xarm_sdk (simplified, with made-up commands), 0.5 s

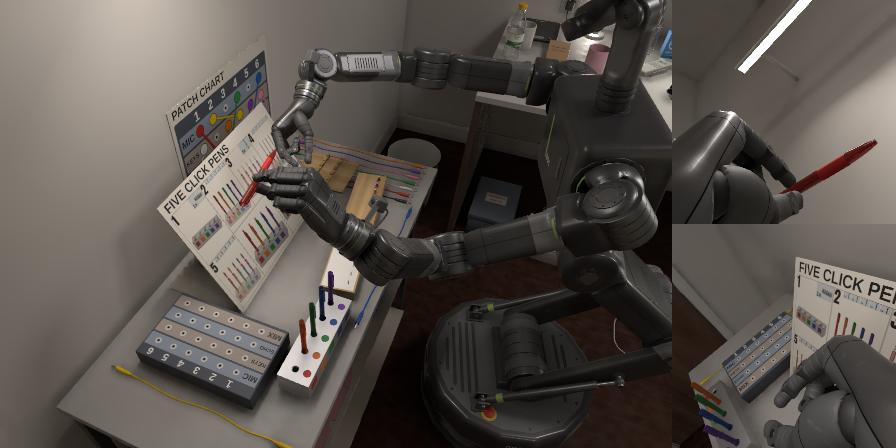R 629 92 1057, -44 72 -53, 89 42 -17, 4, tips 15 33 124, 16 61 125, 6 43 75, -10 40 66, -21 39 60. L 634 343 1199, 99 -12 -1, -2 -5 -100, 0, tips 15 -37 125, 16 -56 126, 6 -44 67, -10 -42 59, -22 -41 53. Base. Camera 441 916 1695, 10 -71 -70, -99 -14 0
right.set_servo_cartesian([629.3, 92.0, 1057.4, -162.4, -56.0, 100.2])
right.set_gripper_position(36)
right.move_thumb(14.8, 32.8, 124.3)
right.move_index(15.9, 60.5, 125.2)
right.move_middle(6.4, 43.2, 74.6)
right.move_ring(-10.1, 39.9, 65.9)
right.move_little(-21.0, 38.7, 59.7)
left.set_servo_cartesian([634.4, 342.8, 1199.3, -90.6, -2.8, -96.8])
left.set_gripper_position(0)
left.move_thumb(15.3, -37.3, 124.9)
left.move_index(16.0, -56.2, 125.9)
left.move_middle(6.4, -43.8, 66.8)
left.move_ring(-10.4, -41.8, 58.8)
left.move_little(-21.8, -41.0, 53.3)
base.move(0.0, 0.0, 0.0)

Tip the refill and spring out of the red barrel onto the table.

right.set_servo_cartesian([629.4, 91.8, 1057.9, -162.6, -56.0, 100.4])
right.set_gripper_position(38)
right.move_thumb(15.0, 33.0, 124.4)
right.move_index(15.9, 60.6, 125.2)
right.move_middle(6.4, 43.1, 74.6)
right.move_ring(-10.2, 39.9, 65.7)
right.move_little(-21.2, 39.5, 58.9)
left.set_servo_cartesian([656.5, 336.2, 1117.4, -113.3, -2.9, -96.7])
left.move_thumb(16.5, -44.9, 122.8)
left.move_index(17.1, -49.2, 123.8)
left.move_middle(6.4, -43.7, 67.0)
left.move_ring(-10.1, -41.6, 59.0)
left.move_little(-21.4, -41.0, 53.2)
